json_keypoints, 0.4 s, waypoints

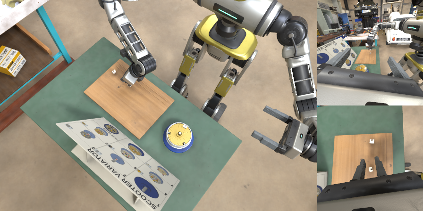R 418 -259 59, 5 -52 -85, -99 -11 0, 28. L 403 283 307, 1 -100 -7, -96 1 -29, 110. Base. Camera 794 141 1002, -34 -20 -92, -56 83 3
{"right": {"points": [412.3, -196.7, 161.4, 442.1, -256.5, 58.9, 394.8, -261.5, 59.1]}, "left": {"points": [401.8, 402.9, 314.9, 340.4, 284.1, 287.4, 464.6, 282.2, 325.7]}, "base": [0.0, 0.0, 0.000]}

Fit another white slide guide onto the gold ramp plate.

{"right": {"points": [423.1, -275.5, 151.8, 434.4, -338.2, 47.4, 387.8, -328.9, 47.6]}, "left": {"points": [401.7, 402.8, 315.1, 340.3, 284.1, 287.6, 464.5, 282.2, 325.9]}, "base": [-0.1, 0.0, 0.000]}
